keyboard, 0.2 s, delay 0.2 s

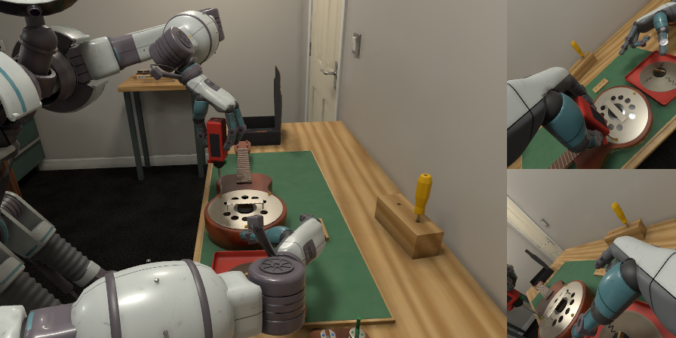R 39 434 636, -39 34 86, 91 0 41, 80, tips 21 -11 152, 21 126 154, 9 54 93. L -98 341 888, -2 100 0, -98 -2 22, 36, tips 21 -26 153, 29 -82 155, 6 -83 154. Base. Camera 585, -1 43 90, 100 2 0

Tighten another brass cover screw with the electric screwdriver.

R> x1 L> f1 x15
